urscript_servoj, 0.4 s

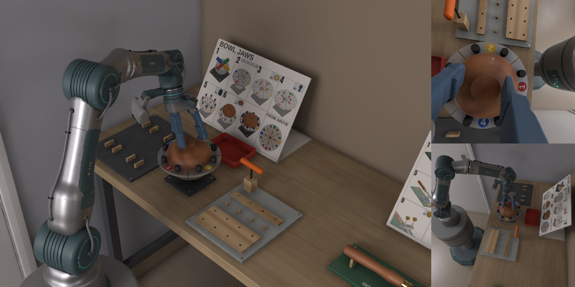R joints 21 21 93 -17 80 -54, 459 -243 155, -31 -18 -93, -61 79 5, 62. Torso joints 75. Base. Camera -977 -443 1202, 81 6 -59, 6 -100 -1
servoj([0.3734, 0.3690, 1.6260, -0.2909, 1.3901, -0.9498])
rq_move(79)
set_torso([0.075])
set_base([0.000, 0.000, 0.0000])

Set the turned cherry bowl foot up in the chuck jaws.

servoj([0.3582, 0.2824, 1.6261, -0.2837, 1.4765, -0.9606])
